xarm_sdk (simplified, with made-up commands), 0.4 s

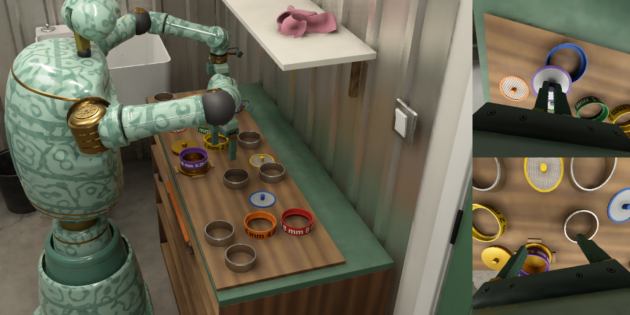R 473 -44 98, 0 -1 -100, 26 -96 1, 97. L 572 380 85, -1 1 -100, 2 -100 -1, 11. Base. Camera 77 -1545 1076, 23 80 -55, 96 -28 0
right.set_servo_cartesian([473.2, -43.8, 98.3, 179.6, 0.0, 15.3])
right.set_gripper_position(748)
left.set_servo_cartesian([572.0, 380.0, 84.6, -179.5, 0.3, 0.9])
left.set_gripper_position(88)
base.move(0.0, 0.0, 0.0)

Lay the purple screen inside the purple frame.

right.set_servo_cartesian([559.6, -89.6, 92.0, 179.3, -0.2, 15.3])
left.set_servo_cartesian([524.9, 283.8, 97.4, -179.9, 0.5, 0.9])
left.set_gripper_position(0)
base.move(0.1, 0.2, 0.0)
